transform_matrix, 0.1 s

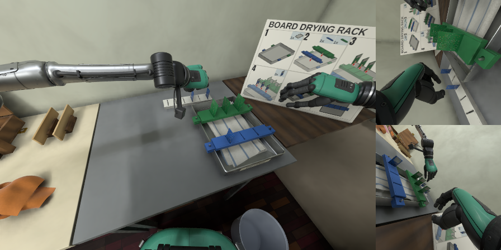R 552 -316 105, 48 39 -79, 29 78 56, 20, tips 15 29 124, 23 64 125, 6 64 125, -10 40 66, -21 39 59. L 647 -9 87, 69 15 -71, -27 96 -6, 9, tips 15 -30 124, 15 -64 126, 6 -43 74, -10 -41 66, -21 -39 59. Base. Head 1 32. Camera 215 2 370, 65 2 -76, 2 -100 -1
right matrix: -0.831 0.289 0.475 0.552 0.492 0.780 0.387 -0.316 -0.259 0.555 -0.790 0.105; gripper: 0.020; thumb: 0.015 0.029 0.124; index: 0.023 0.064 0.125; middle: 0.006 0.064 0.125; ring: -0.010 0.040 0.066; little: -0.021 0.039 0.059
left matrix: -0.677 -0.266 0.686 0.647 -0.230 0.962 0.146 -0.009 -0.699 -0.059 -0.713 0.087; gripper: 0.009; thumb: 0.015 -0.030 0.124; index: 0.015 -0.064 0.126; middle: 0.006 -0.043 0.074; ring: -0.010 -0.041 0.066; little: -0.021 -0.039 0.059
base: 0.000 0.000 0.000
head: 0.025 0.565

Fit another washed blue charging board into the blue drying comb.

right matrix: -0.831 0.288 0.475 0.552 0.492 0.780 0.387 -0.316 -0.259 0.556 -0.790 0.106; thumb: 0.015 0.029 0.125; middle: 0.006 0.065 0.125; ring: -0.010 0.040 0.065
left matrix: -0.674 -0.265 0.689 0.658 -0.231 0.962 0.143 -0.004 -0.701 -0.063 -0.710 0.079; thumb: 0.016 -0.030 0.124; middle: 0.006 -0.043 0.075; little: -0.021 -0.039 0.060
